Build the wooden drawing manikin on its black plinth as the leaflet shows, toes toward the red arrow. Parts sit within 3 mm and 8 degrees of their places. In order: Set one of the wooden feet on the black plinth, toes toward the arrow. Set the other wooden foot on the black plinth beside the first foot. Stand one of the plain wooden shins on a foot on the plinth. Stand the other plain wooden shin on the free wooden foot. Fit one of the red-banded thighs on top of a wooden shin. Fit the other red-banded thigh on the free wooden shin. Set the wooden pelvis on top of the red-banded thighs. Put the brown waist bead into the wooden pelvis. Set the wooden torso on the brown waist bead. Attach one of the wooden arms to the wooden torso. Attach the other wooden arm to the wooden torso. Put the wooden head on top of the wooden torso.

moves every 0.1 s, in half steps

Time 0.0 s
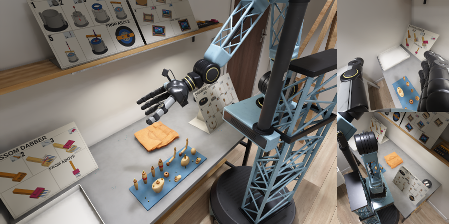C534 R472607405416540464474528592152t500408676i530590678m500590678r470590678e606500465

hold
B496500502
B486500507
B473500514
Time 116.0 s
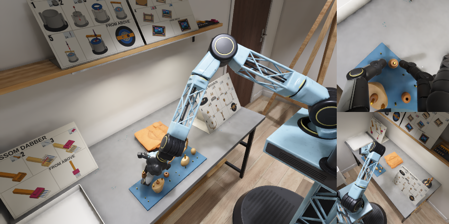C534 R456707407446584510511495599031t500471676i530625657m500526678r470621660e551572465

Rt500505500m500495500
Rt500505500m500495500
Rt500505500m500495500
Rt500505500m500495500
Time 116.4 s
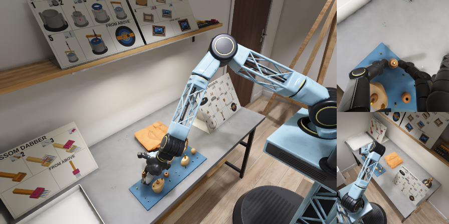C534 R456707407446584510511495599022t500476676i530625657m500522678r470621660e551572465

Rt500502500m500496499
Rt500507497i500497503m500487495r500501499
Rt500512495i500493506m500479491r500497503
R500488500t500514494i500493506m500477490r500493505
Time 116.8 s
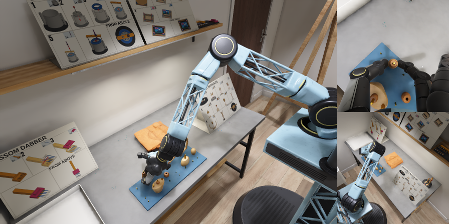C534 R456707407446584510511495599019t500477675i530621661m500520677r470618663e551572465

R500464500t500515495i500492506m500477491r500492506
R507444517i500492506r500492506
R519434548500498500500t500514495i500492506r500492505e546446534
R529438577i500492505r500493504e559444549
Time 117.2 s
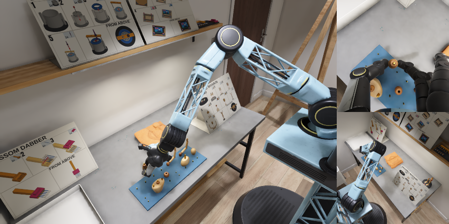C534 R458695413446584510510495599019t500478675i530611668m500520678r470608670e557564468

R535446592i500492505r500496502e567444553
R536454597500498500500i500493504r500494503e567446551
R536458600i500493504r500493504e569450549
R537462601
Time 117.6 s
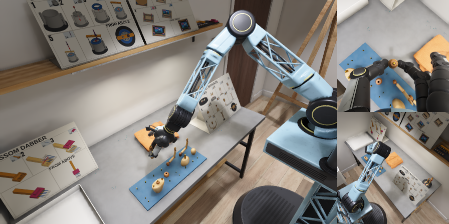C534 R466686434446583509509495599019t500478675i530602673m500520678r470601674e571553479

R538466600i500495503r500495502
R539466602500498500500
R539466602
R539468602i500499500r500497501e569464530
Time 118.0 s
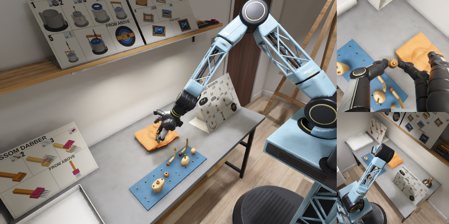C534 R474679455445583509508495600019t500478675i530599675m500520678r470597675e586543487

R538472603e568468528
R537474606500498497500e566472525
R537474606i500498501
R538476603
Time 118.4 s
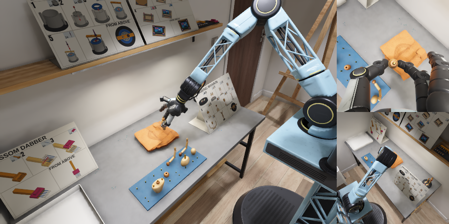C534 R482673477446584509507495600019t500478675i530597675m500520678r470594676e600537492

R539478605
R537478606500498500500
R537478606
R537480606
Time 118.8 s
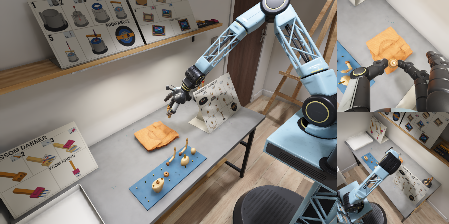C534 R490668499446584508506494600019t500478675i530596676m500520678r470594676e614536499

R537480606
R537480606500498500500
R537478606
R537480606
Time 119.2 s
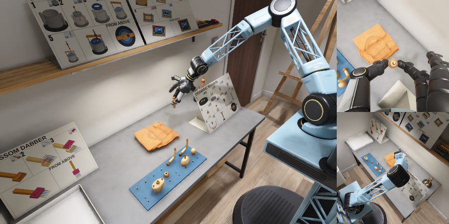C534 R497664522446584508505494600019t500478675i530596676m500520678r470594676e631543514

R537480606
R539482605498498501500
R542486605
R545492606
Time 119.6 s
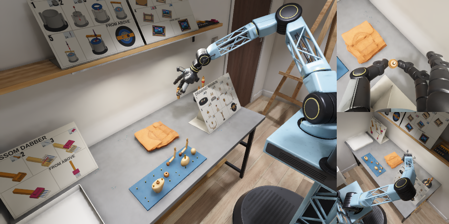C534 R506661544446584506504495600019t500478675i530596676m500520678r470594676e648555526

R547496602e560548534
R551500601500498500500e557546529
R553502600e556550527
R556510597
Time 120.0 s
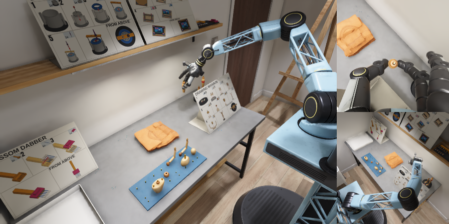C534 R517661565446584505503496600019t500478675i530596676m500520678r470594676e660566533

R559514595
R561520594
R563522593503498500500
R562524588e539550514
